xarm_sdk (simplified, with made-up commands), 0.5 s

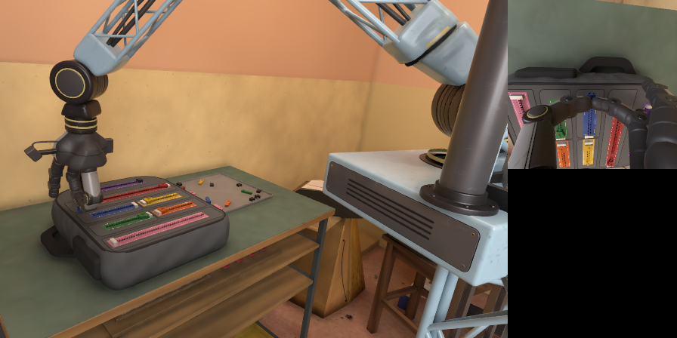R 480 647 839, 9 4 -99, 94 34 10, 0, tips 0 -12 158, 30 94 176, 0 8 161, -30 95 176. Base. Camera -307 629 1184, 85 -44 -30, -43 -90 9
arm.set_servo_cartesian([479.7, 647.3, 839.0, 174.3, -0.4, 110.0])
arm.set_gripper_position(0)
arm.move_thumb(0.0, -12.2, 158.3)
arm.move_index(30.3, 94.4, 176.1)
arm.move_middle(0.0, 7.7, 160.7)
arm.move_ring(-30.3, 95.5, 176.4)
base.move(0.0, 0.0, 0.0)

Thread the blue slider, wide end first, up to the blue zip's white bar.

arm.set_servo_cartesian([482.0, 646.1, 827.8, 174.2, -0.5, 110.5])
arm.move_thumb(0.0, -6.1, 154.1)
arm.move_index(30.3, 94.7, 176.2)
arm.move_middle(0.0, -3.0, 154.7)
arm.move_ring(-30.3, 95.6, 176.2)
base.move(0.2, 0.0, 0.0)
